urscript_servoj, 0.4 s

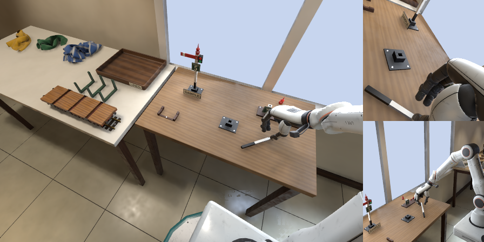R joints 5 17 117 46 42 -110, 591 72 73, 0 0 -100, 65 76 0, 26, tips 21 43 176, 33 90 178, 9 90 178, -14 57 94, -31 56 85. Torso joints 480. Base. Camera 5 195 738, 52 31 -80, 52 -85 0
servoj([0.0921, 0.3047, 2.0472, 0.7974, 0.7290, -1.9241])
rq_move(206)
set_thumb([0.021, 0.043, 0.176])
set_index([0.033, 0.090, 0.178])
set_middle([0.009, 0.090, 0.178])
set_ring([-0.014, 0.057, 0.094])
set_little([-0.031, 0.056, 0.085])
set_torso([0.480])
set_base([0.000, 0.000, 0.0000])

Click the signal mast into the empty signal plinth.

servoj([0.0933, 0.3794, 2.0592, 0.9203, 0.6807, -2.0323])
rq_move(205)
set_thumb([0.021, 0.042, 0.176])
set_ring([-0.014, 0.058, 0.093])
set_little([-0.030, 0.056, 0.085])
set_base([0.000, 0.000, 0.0001])
